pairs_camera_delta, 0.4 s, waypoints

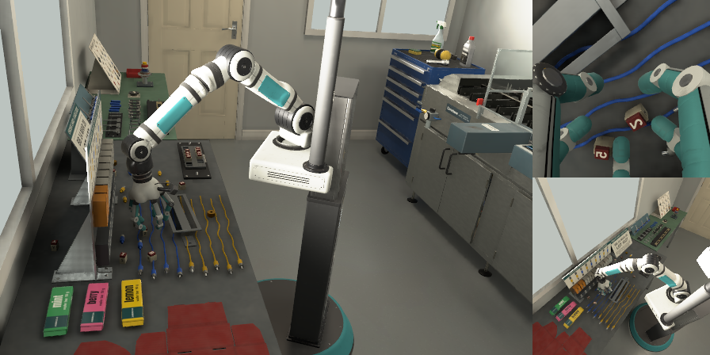R -360 135 1602, 8 88 48, -94 23 -26, 63, tips 0 -39 146, 37 -12 146, 23 32 147, -23 32 147, -37 -12 146. Base. Camera 883, 8 -90 -42

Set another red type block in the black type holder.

position x=-1 y=+21 z=+10 rotation rx=-0.1 ry=-0.1 rz=-0.1 grip=-9 thumb thumb_x=+0 thumb_y=+5 thumb_z=+0 index index_x=-5 index_y=+2 index_z=+0 middle middle_x=-4 middle_y=-5 middle_z=+0 ring ring_x=+4 ring_y=-5 ring_z=+0 little little_x=+5 little_y=+1 little_z=+0 | base forward=+0 left=+0 turn_left=+0.0
